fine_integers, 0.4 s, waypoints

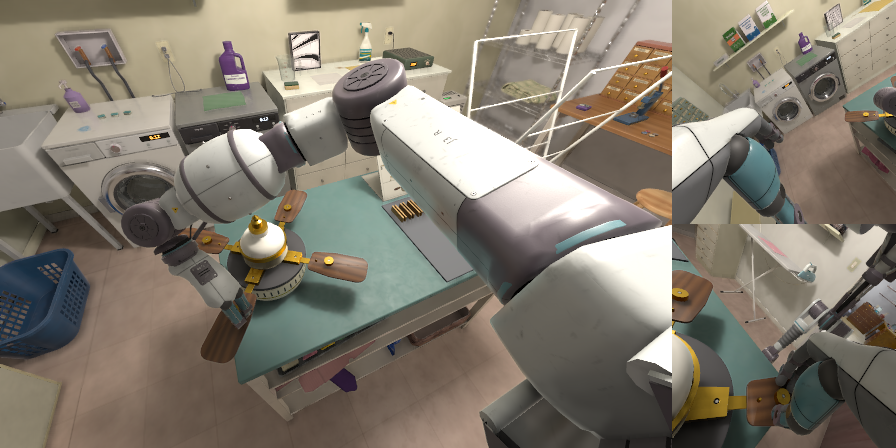R 497 69 121, -1 2 -100, -92 -38 0, 30, tips 21 33 153, 34 83 155, 9 83 154. L 455 477 557, 0 0 -100, -100 0 0, 119, tips 21 14 152, 30 -130 154, 6 -130 154. Base. Head -25 46. Camera 152 -34 683, 63 -29 -72, -42 -91 0
49708,6924,12112,-26004,17368,311,2951,2111,3285,15322,3364,8299,15503,933,8254,15417,45451,47735,55746,-22191,22202,10,11900,2136,1353,15193,2992,-12959,15360,576,-13010,15448,0,0,0,-4373,8043

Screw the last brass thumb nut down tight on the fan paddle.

49661,7059,12038,-29899,9626,103,2949,2097,3251,15327,3367,8326,15502,930,8310,15422,45435,47699,55787,-22189,22204,-23,11900,2136,1353,15193,2992,-12959,15360,576,-13010,15448,9,-4,-2,-4361,8040
